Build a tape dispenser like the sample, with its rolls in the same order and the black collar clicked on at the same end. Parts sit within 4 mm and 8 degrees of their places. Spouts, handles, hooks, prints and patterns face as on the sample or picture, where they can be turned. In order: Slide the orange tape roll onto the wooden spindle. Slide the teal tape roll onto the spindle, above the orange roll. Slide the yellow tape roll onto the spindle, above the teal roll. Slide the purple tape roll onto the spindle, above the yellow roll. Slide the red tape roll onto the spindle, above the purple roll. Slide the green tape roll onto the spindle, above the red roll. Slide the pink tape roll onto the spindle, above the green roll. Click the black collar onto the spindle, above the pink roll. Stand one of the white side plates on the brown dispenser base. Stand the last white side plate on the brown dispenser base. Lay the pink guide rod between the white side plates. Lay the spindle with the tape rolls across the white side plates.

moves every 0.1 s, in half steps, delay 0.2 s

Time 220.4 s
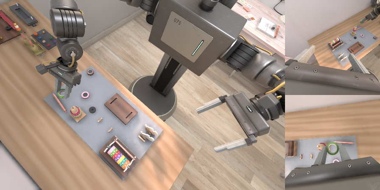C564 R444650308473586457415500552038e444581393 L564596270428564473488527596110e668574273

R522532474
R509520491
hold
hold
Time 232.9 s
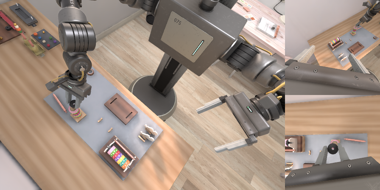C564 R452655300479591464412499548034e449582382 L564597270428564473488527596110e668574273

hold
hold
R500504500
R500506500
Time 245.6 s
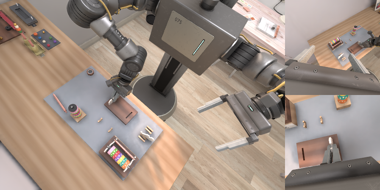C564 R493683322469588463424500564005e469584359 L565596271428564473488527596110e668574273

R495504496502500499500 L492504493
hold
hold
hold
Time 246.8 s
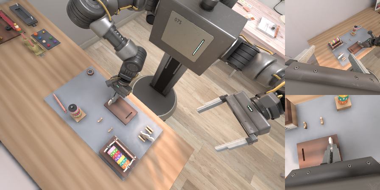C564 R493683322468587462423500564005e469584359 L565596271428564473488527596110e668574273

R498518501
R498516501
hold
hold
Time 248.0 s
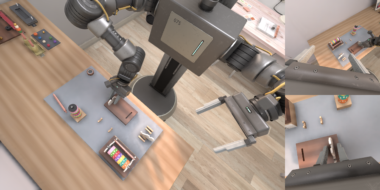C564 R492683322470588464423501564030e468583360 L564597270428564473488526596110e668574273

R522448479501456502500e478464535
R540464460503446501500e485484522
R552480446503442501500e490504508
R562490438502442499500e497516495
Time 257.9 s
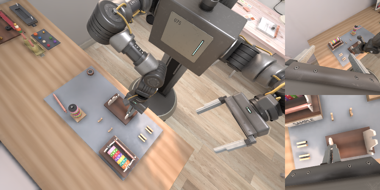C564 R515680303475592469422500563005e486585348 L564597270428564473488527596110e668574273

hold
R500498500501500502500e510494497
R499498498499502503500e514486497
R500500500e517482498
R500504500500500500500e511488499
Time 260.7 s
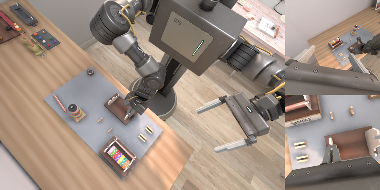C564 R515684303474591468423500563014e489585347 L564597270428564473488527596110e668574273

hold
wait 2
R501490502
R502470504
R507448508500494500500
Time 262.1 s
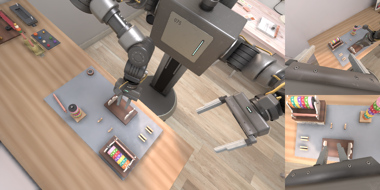C564 R500661309486592463405499532030e464569370 L564597270428564473488527596110e668574273

R398486506501462502500
R396498510501460502500
R396506510502460499500
R398518510502460499500e462526555
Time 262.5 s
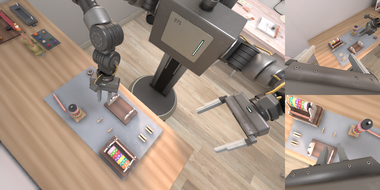C564 R479658310497592461400499505030e449573388 L564597270428564473488527596110e668574273

R403526510500460500500
R403534510501462502500
R403542510501462502500
R407548510501462502500
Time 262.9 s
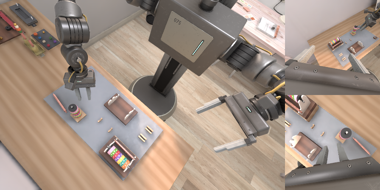C564 R458661312509592463403500476030e443579397 L564597270428564473488527596110e668574273

R409550509501462502500
R414552509503464501500e500548470
R418554509502464499500e505558459
R436552508500468500500e509552458
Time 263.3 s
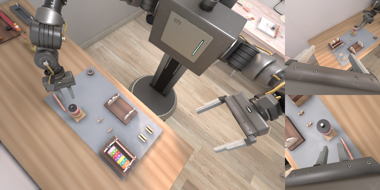C564 R441670314517593467411500454030e441584396 L564597270428564473488527596110e668574273

R455544504501476502500e509540463
R478526501501486502500e510526472
hold
R498502501
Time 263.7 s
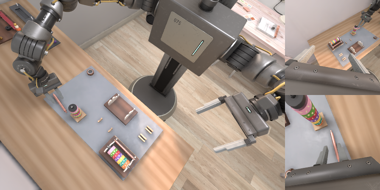C564 R426681315525593473425501434030e443596386 L564597270428564473488527596110e668574273

R500500500498500501500
hold
R500500500500500500500
R502510499
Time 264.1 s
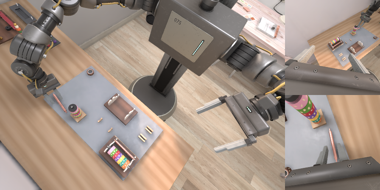C564 R426682315525593473426501433030e443596386 L564597270428564473488527596110e668574273

R505528497
R507540496
R504538495
R504528498
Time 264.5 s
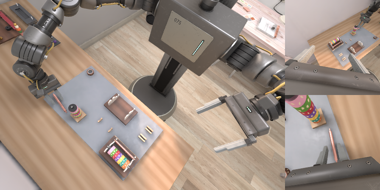C564 R427685315525593473426501433030e443598386 L564597270428564473488527596110e668574273

R502514499
hold
hold
hold
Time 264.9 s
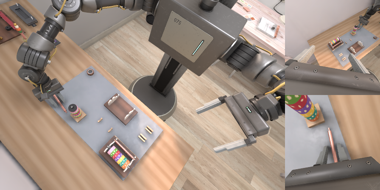C564 R427690314525593473426501433030e444602385 L564597270428564473488527596110e668574273

R500500500500500500479
hold
hold
hold
hold
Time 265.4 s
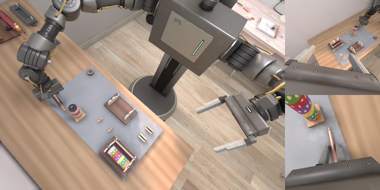C564 R427690314525593473426501433011e444602385 L564597270428564473488527596110e668574273

hold
R500488500
R500464500500498500500
R500436500
R500412500498498501500
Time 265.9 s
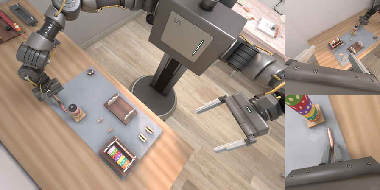C564 R427687314525593473426501433011e444600385 L564597270428564473488527596110e668574273

R504398498499496503500
R509394500499496503500
R530402500496496502500
R557420503496496502500
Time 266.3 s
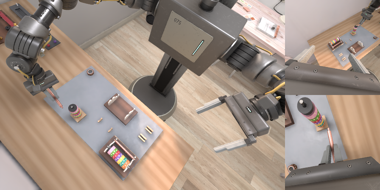C564 R428668314524593473428499431011e445587388 L564597270428564473488527596110e668574273

R581442506496496502500
R597466506498496501500
R606484506498496501500
R609498506499496503500
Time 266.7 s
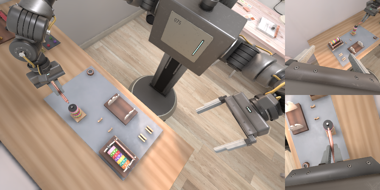C564 R443655315523593471429496429011e443578396 L564597270428564473488527596110e668574273

R608504505496496502500
R608510505496496502500
R607514507498496501500
R607516507498496501500
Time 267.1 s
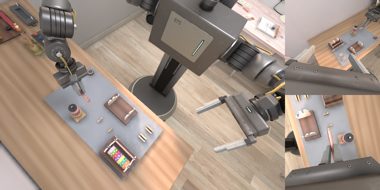C564 R466655316522593470431493428011e443577398 L564597270428564473488527596110e668574273

R606520506498496501500
R606524506498496501500
R602530508498496501500e521504454
R600538507498496501500
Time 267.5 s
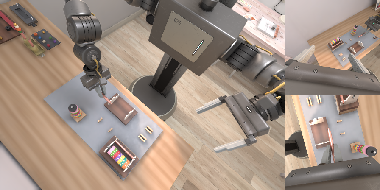C564 R485659317522593470433491426011e444578394 L564597270428564473488527596110e668574273

R590552505498496501500
R575566504496496502500
R550568504496496502500
R527560503498496501500
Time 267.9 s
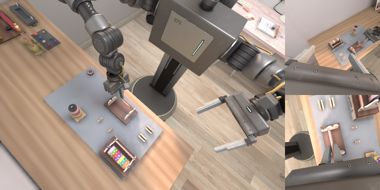C564 R505668319521593469435490424011e449581383 L564597270428564473488527596110e668574273

R508540502
hold
hold
hold
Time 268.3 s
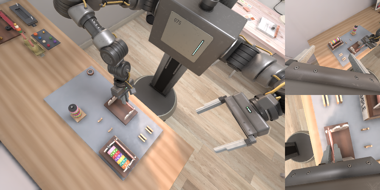C564 R510679319521593469437488423011e451590376 L564597270428564473488527596110e668574273

hold
R502504499
R504508500499500498500
R503508501
R500508500
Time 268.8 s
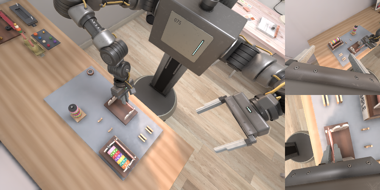C564 R510679319521593468437488423011e451590376 L564597270428564473488527596110e668574273

R500510500
R500512500
R500510500
R500510500
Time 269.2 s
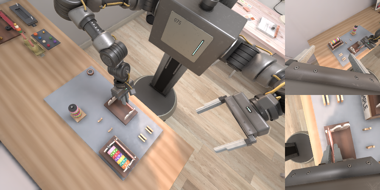C564 R510682319522592468437488423011e451592376 L564597270428564473488527596110e668574273

R500510500
R500508500e504500495
R500504500
hold
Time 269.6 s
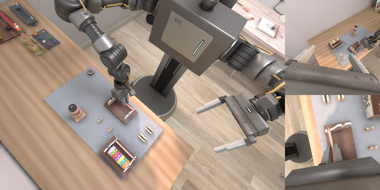C564 R510684319522592468437488423011e451594375 L564597270428564473488527596110e668574273

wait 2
R501500502500500500540
R501500502500500500540
R500500500500500500540
R500500500500500500540
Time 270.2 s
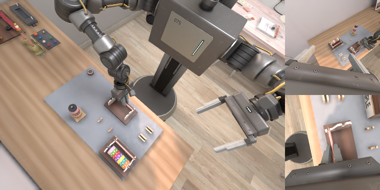C564 R510684319522592468437488423011e451593375 L564597270428564473488527596110e668574273

R500500500500500500533
hold
hold
hold
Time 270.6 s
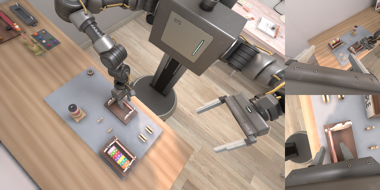C564 R510684319522592468437488423061e451593375 L564597270428564473488527596110e668574273

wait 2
R498488501
R497470504
R492452507496504497500
R484442509490512494500
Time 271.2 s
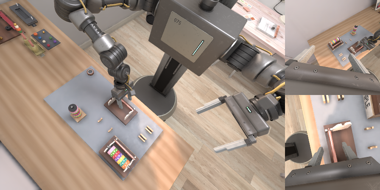C564 R510683319522592468437488423061e451593375 L564597270428564473488527596110e668574273

R462442505483522489500
R432448496475532484500
R409456488472538481500
R397464486469542481500e448534618
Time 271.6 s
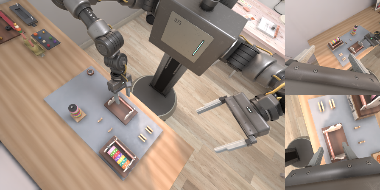C564 R503670320522586454425485435061e443589390 L565597270428564473488526596110e668574273

R396474484466542480500e459544612
R393484484466542480500e468556607
R391496485466542480500
R390510487467542482500
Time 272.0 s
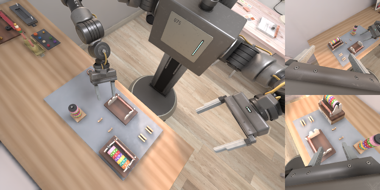C564 R481664316516570430408485464061e434597413 L564597270428564473488527596110e668574273

R397518486469542481500
R404522482470540482500
R425522480473534485500
R453518478481524490500
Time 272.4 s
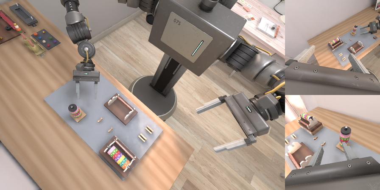C564 R459667313501551414400494496061e432612428 L564597270428564473488527596110e668574274

R479512482487516493500
R494504489
hold
hold
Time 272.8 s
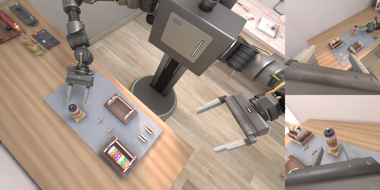C564 R452670310492543410400500509061e432619428 L564597270428564473488527596110e668574273

hold
R500508484
R501514470
R501518461
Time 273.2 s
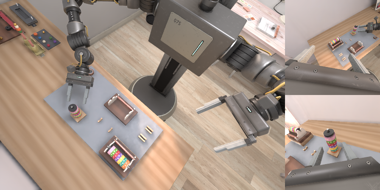C564 R452670310492542410400500509061e432619428 L564597270428564473488527596110e668574273

R499518462e505504459
R499516464e505504463
R499512473
R499508487
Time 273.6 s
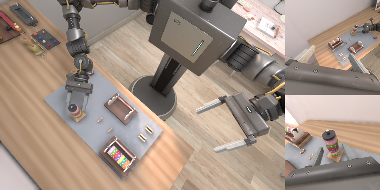C564 R452674301492543410400500509061e433621421 L564597270428564473488527596110e668574273

R500502496
hold
hold
hold
R500500500500500500473
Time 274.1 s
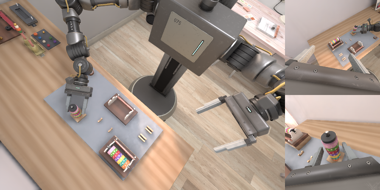C564 R452675299492542410400500509061e434622417 L564597270428564473488527596110e668574273

hold
hold
hold
R500496500
R500478500
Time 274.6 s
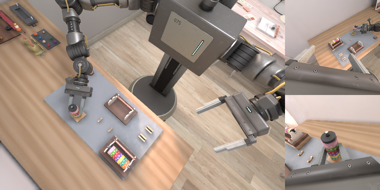C564 R452675299492542410400500509038e434622417 L564597270428564473488527596110e668574273

R500458500502504495496
R504454503505514484500
R509464504506522474500
R519478506508526468500
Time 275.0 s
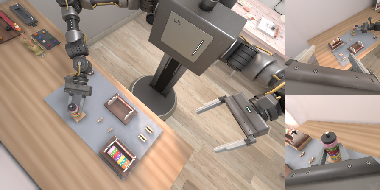C564 R452671299492543410400501510038e433620417 L564597270428564473488527596110e668574273

R526488506508528466500
R532496508508530466500
R534498508508530466500
R537500509510528465500e510468456
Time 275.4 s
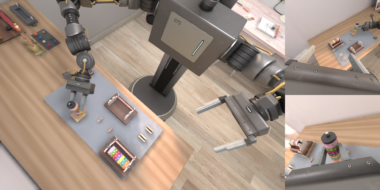C564 R456666300486551415408524530038e434614413 L564597270428564473488527596110e668574273

R539500508510528465500
R537500509509528467500
R538500511508530466500
R540500510508530466500
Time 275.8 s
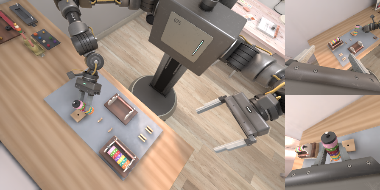C564 R464666302483561423425542550038e436608403 L564597270428564473488527596110e668574273

R542502509510528465500
R542502509510528465500
R542502509510530465500
R543502511508530466500
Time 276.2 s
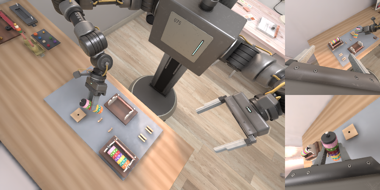C564 R472666304484570431449554567038e439603394 L564597270428564473488527596110e668574273

R543502511508528466500
R543502511510528465500
R543502511510528465500
R542502509508528466500
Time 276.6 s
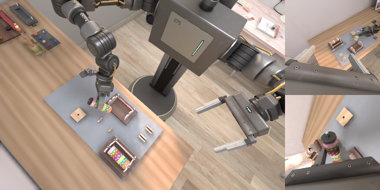C564 R481667306488578439478558578038e443600387 L564597270428564473488527596110e668574273

R542504509508528466500e511490483
R542504509508528466500e508494486
R543502511510528465500
R540504510510528465500
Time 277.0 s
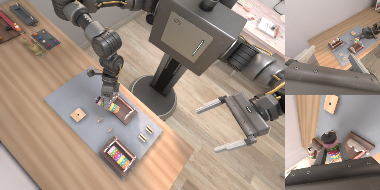C564 R489668308496584446510554583038e445598383 L564597270428564473488527596110e668574273

R539504508508528466500
R539506508508528466500
R536508508508528466500
R526510506508526468500
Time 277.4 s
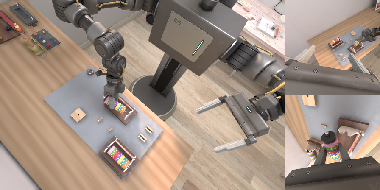C564 R498669310507587451539542582038e446601382 L564597270428564473488527596110e668574273

R519514506506520474500
R508508502503512485500
R503502501
hold
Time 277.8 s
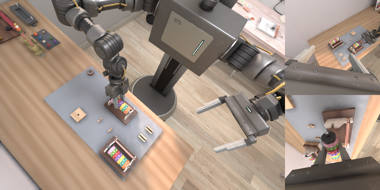C564 R503671311517587454560528575038e445605383 L564597270428564473488527596110e668574273

hold
hold
hold
R496500502505502504500
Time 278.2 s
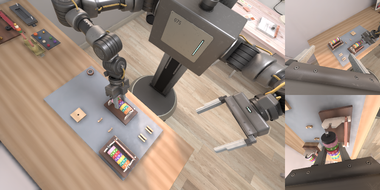C564 R503671311518587454561527575038e445605383 L564597270428564473488527596110e668574273

R495500503507502508500
R496502502507502508500
R499504503506500506500
R498506501503500505500
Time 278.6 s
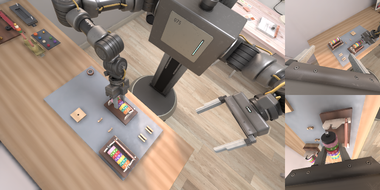C564 R503672312514589457561527575038e446603380 L564597270428564473488527596110e668574273

R500506500502500504500
R502508499
R504508498499500498500
R504508498495500496500
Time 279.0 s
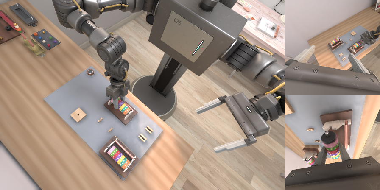C564 R503673312511590459560527575038e448603378 L564597270428564473488527596110e668574273

R502508499493500492500
R500512500492500490500
R498514501493500492500
R501516502
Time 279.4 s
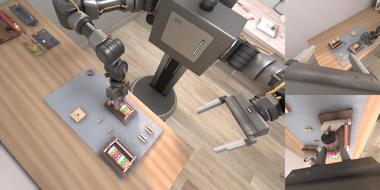C564 R503675311515589456561527575038e447606380 L564597270428564473488527596110e668574273

R501516502499500498500
R500516500
R498514501
R498512501
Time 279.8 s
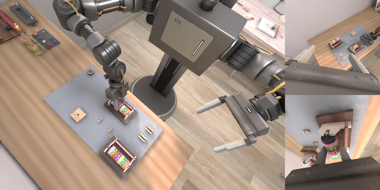C564 R503679311517587454562527574038e445611383 L564597270428564473488527596110e668574273

R500510500
R501506502
R501504502
hold
